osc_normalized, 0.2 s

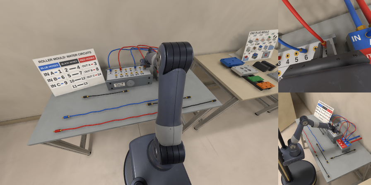R 716 -56 943, 71 0 -70, 1 -100 0, 15. Base. Head -11 50. Camera 16 138 1425, 62 -13 -77, -20 -98 0

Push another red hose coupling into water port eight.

[-0.002, -0.001, -0.029, 0.000, 0.000, 0.000, 0.99, 0.000, 0.000, 0.000, 0.000, 0.000]
